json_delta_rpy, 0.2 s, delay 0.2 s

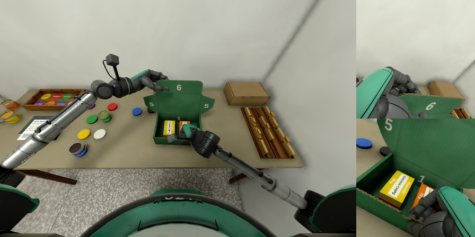R 360 -18 843, 1 27 -96, 100 0 1, 0, tips 16 43 123, 21 55 125, 4 55 124, -13 55 121, -27 53 110. L 503 49 1047, -1 -92 -39, -100 2 -2, 26, tips 15 -26 124, 21 -67 125, 4 -67 125, -13 -69 121, -28 -71 109. Base. Head 0 49. Camera 107 0 1346, 60 0 -80, 0 -100 0

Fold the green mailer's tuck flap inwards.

{"left": {"rotation": {"roll": 0.0, "pitch": 0.2, "yaw": 0.0}, "grip": 0.12, "thumb": {"thumb_x": 0.1, "thumb_y": -2.5, "thumb_z": 0.0}, "index": {"index_x": 0.0, "index_y": 2.6, "index_z": 0.0}, "middle": {"middle_x": 0.0, "middle_y": 4.1, "middle_z": 0.1}, "ring": {"ring_x": 0.0, "ring_y": 3.6, "ring_z": 0.0}, "little": {"little_x": -0.6, "little_y": 3.5, "little_z": 0.0}}}
